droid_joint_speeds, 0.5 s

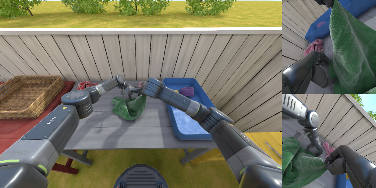R joints 61 19 -61 108 21 -92 60, 520 -20 953, 17 2 -98, 98 9 18, 0, tips 15 40 124, 22 52 126, 4 51 126, -13 47 121, -28 49 109. L joints 76 9 -94 32 125 -53 -68, 626 49 802, 0 -3 -100, -27 96 -3, 54, tips 15 -12 124, 21 -82 126, 4 -81 125, -13 -82 122, -28 -84 109. Torso joints 294. Base. Head 0 43. Camera 96 0 1386, 70 0 -71, 0 -100 0

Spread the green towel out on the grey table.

[0.00, 0.00, 0.00, 0.00, 0.00, 0.00, 0.00, 1.00, 0.000, 0.000, 0.000, 0.000, 0.000, 0.000, 0.000, 0.000, 0.000, 0.000, 0.000, 0.000, 0.000, 0.000, 0.000, -0.01, -0.01, 0.01, -0.02, 0.00, 0.00, -0.02, 0.44, 0.000, 0.000, 0.000, 0.000, 0.000, 0.000, 0.000, 0.000, 0.000, 0.000, 0.000, 0.000, 0.000, 0.000, 0.000, 0.000, 0.000, 0.000, 0.000, 0.00, 0.00]
